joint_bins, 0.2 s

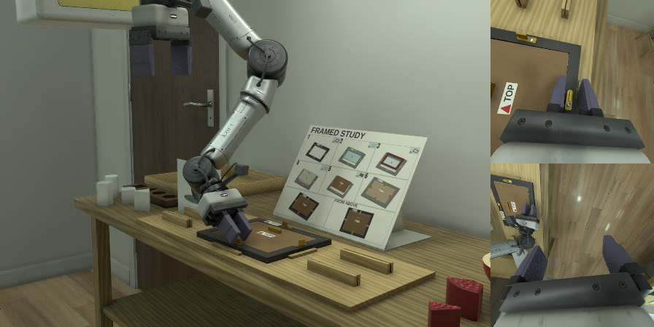R joints 69 26 -77 100 72 -95 -132, 506 -73 1150, 1 3 -100, 39 -92 -2, 94. L joints 48 20 -125 78 -15 -66 -48, 443 137 802, 79 4 -61, 5 -100 0, 23. Torso joints 640. Base. Camera 1354 -549 1140, -78 60 -16, 61 79 0

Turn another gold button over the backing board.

128 128 128 128 128 128 128 255 128 128 128 128 127 129 128 0 128 128 128 128
